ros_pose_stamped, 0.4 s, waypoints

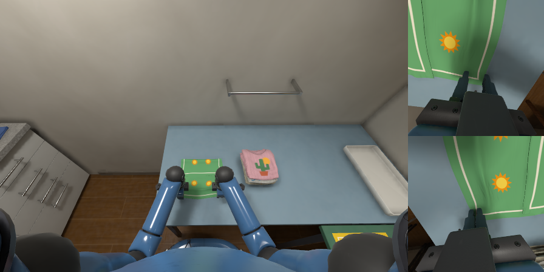R 387 -84 14, 0 0 -100, 100 0 0, 6. L 388 120 14, -1 0 -100, -100 0 1, 34. Base. Head 0 52. Camera 105 0 857, 62 0 -78, 0 -100 0
right_pose: {position: {x: 0.3875, y: -0.0841, z: 0.0137}, orientation: {x: -0.706, y: -0.708, z: 0.001, w: 0.001}}
right_gripper: {position: 0.0065}
left_pose: {position: {x: 0.3876, y: 0.1201, z: 0.0139}, orientation: {x: 0.708, y: -0.707, z: -0.003, w: 0.002}}
left_gripper: {position: 0.0340}
base: {forward: 0.0000, left: 0.0000, turn_left: 0.000}
head: {pan: 0.001, tilt: 0.901}

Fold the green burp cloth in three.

right_pose: {position: {x: 0.3871, y: -0.0846, z: 0.0114}, orientation: {x: -0.707, y: -0.708, z: 0.002, w: 0.002}}
right_gripper: {position: 0.0041}
left_pose: {position: {x: 0.3898, y: 0.1202, z: 0.0114}, orientation: {x: 0.708, y: -0.706, z: 0.001, w: 0.004}}
left_gripper: {position: 0.0240}
base: {forward: -0.0001, left: 0.0000, turn_left: 0.000}
head: {pan: 0.001, tilt: 0.904}
